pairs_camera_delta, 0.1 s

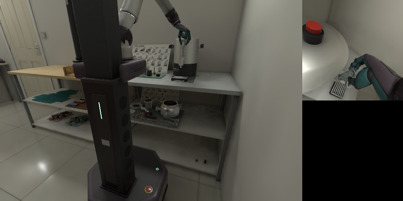R 246 -434 1062, 1 93 38, 93 14 -35, 18, tips 13 31 124, 24 64 125, 6 64 124, -9 40 60, -21 40 55. Base. Camera 1044, -2 -93 -37

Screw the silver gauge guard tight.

position x=+1 y=+0 z=+0 rotation rx=+0.1 ry=+33.9 rz=+13.0 grip=-14 thumb thumb_x=+4 thumb_y=+14 thumb_z=-5 index index_x=-1 index_y=-6 index_z=-2 middle middle_x=+0 middle_y=-5 middle_z=-2 ring ring_x=+0 ring_y=+0 ring_z=-2 little little_x=+0 little_y=+0 little_z=-2 | base forward=+0 left=+0 turn_left=+0.0
